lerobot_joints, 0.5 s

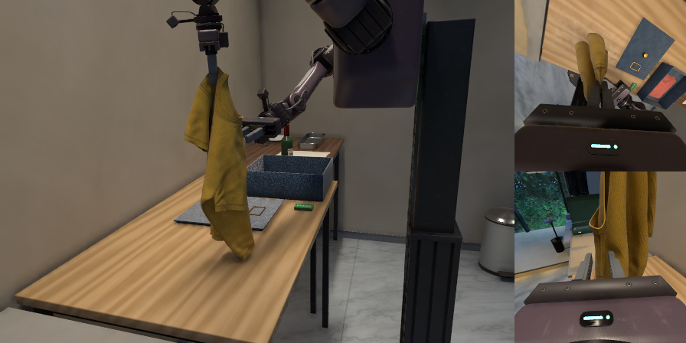R joints 66 57 -112 123 14 10 -126, 380 40 1135, 23 96 -15, 97 -23 0, 29. L joints 138 25 -116 107 -68 41 11, 440 67 1292, 0 -9 -100, 34 -94 8, 3. Torso joints 901. Base. Camera 17 1010 1333, 31 -91 -27, -95 -31 -4
{"right_j1.pos": 66.3, "right_j2.pos": 57.3, "right_j3.pos": -112.4, "right_j4.pos": 122.7, "right_j5.pos": 14.2, "right_j6.pos": 10.4, "right_j7.pos": -125.7, "right_grip.pos": 27, "left_j1.pos": 138.3, "left_j2.pos": 25.3, "left_j3.pos": -116.0, "left_j4.pos": 107.1, "left_j5.pos": -68.1, "left_j6.pos": 40.6, "left_j7.pos": 11.4, "left_grip.pos": 2, "t1.pos": 901.0, "forward.pos": 0.0, "left.pos": 0.0, "turn_left.pos": 0.0}

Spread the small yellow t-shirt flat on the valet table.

{"right_j1.pos": 66.0, "right_j2.pos": 56.1, "right_j3.pos": -112.1, "right_j4.pos": 122.2, "right_j5.pos": 14.4, "right_j6.pos": 9.6, "right_j7.pos": -125.7, "right_grip.pos": 27, "left_j1.pos": 138.3, "left_j2.pos": 25.4, "left_j3.pos": -116.0, "left_j4.pos": 107.1, "left_j5.pos": -68.1, "left_j6.pos": 40.7, "left_j7.pos": 11.4, "left_grip.pos": 0, "t1.pos": 901.0, "forward.pos": 0.0, "left.pos": -0.1, "turn_left.pos": 0.0}
